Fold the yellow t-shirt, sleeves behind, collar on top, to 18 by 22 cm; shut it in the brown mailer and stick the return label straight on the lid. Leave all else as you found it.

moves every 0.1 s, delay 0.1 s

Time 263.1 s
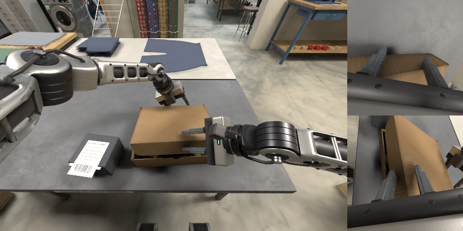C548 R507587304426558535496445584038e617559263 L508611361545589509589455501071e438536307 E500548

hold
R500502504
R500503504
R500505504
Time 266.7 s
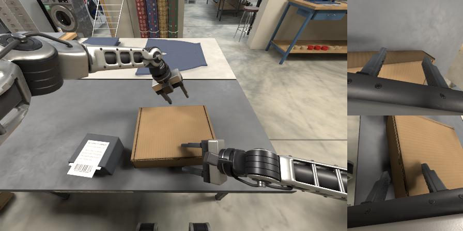C548 R508606300427557536497444583063e616566256 L506599363545589508589455500071e436530307 E500548

R500501500
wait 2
R500501500
R500502500
R500503500
hold
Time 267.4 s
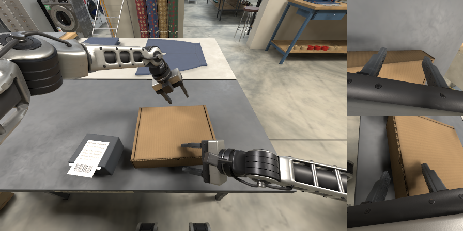C548 R508606300427557536497444583063e616566256 L506599363545589508589455500071e436529307 E500548

R500502500
hold
hold
R501496499 L495494499503502502500
R503490499 L489487498506504504500
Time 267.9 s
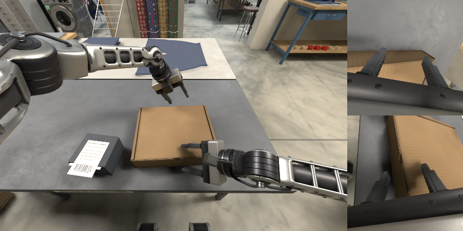C548 R508606300427557536497444583063e615566256 L505599363545589508589455500071e436529307 E500548

R503485499 L487484497507504504500
R503485499 L488485497506504504500
R503486499 L487485497506504505500
R504486500499501500495 L486485497507504505494
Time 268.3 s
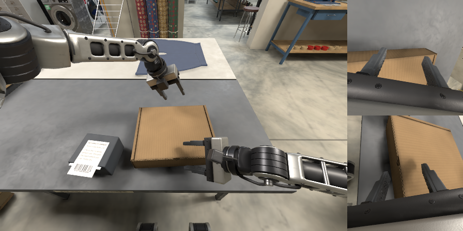C548 R509601299427558536497444583063e617563256 L500592362539591515592462490071e430522305 E500548

R510487504495504500500 L481485494508505506500
R516488508491506499495 L474486490509506508495e480473489
R519487511489508498500 L471486489511507508500e479471487
R519487511488508498495 L471486489511507508495e478474485
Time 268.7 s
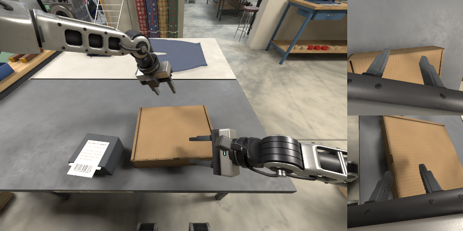C548 R514595301430562535502452588054e620558256 L491586359532592524594473479060e423513302 E500548

R519487510488508498500 L471486489511507508500
R520487510488509498496 L471486488511507508495e477483483
R520488510488509499500 L471486488510507509500e475489483
R520488511489508499495 L472486489510506509495e473496483
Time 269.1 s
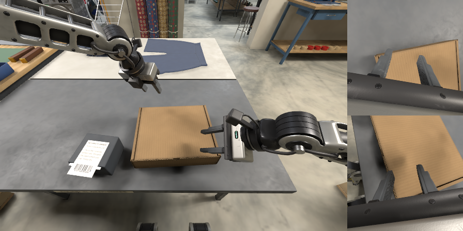C548 R523589306436570532513468594045e622550257 L478580354524590536593489465050e413503295 E500548

R519487511489508498500 L472486490511506508500e471499481
R519487510488508498495 L472485489511507508495e469503479
R519487509488508498500 L471485489511507508500
R520487509488508498495 L472485489511507508495
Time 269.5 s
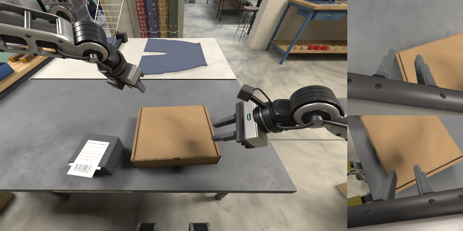C548 R531584310441576527524485596035e624545257 L466573349518585549589507456040e401502287 E500548

R520487510488509498500 L472486489511506509500e473506476
R518488509489508498500 L474486490510506508500e474510476
R510493506493505499500 L483492494506504505500e485507485
R503498502 L494497498
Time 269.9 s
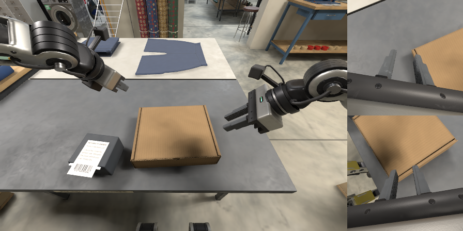C548 R539578314446582520535499594030e625542258 L455567345513579560583524450035e389504276 E500548

R501501500500500500500
hold
R500500500
B499500500
B492500500
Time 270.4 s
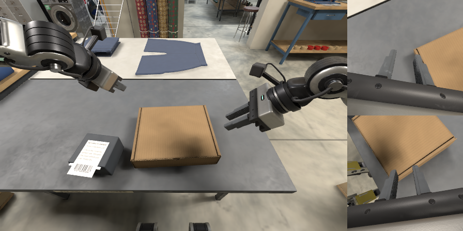C548 R539578314446582520535500594030e624542258 L454567345513578561583525450035e388505275 E500548

B479500500
B463500500
B451500500
B444500500
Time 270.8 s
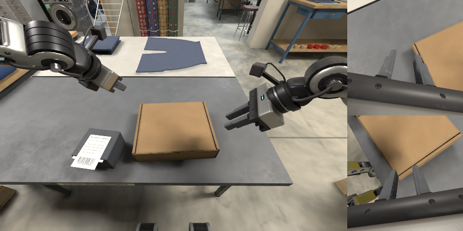C548 R539578314446582520535500594030e624541257 L454567345513579560583525450035e388505274 E500548

B441500500
B443500500
B451500500
B462500500
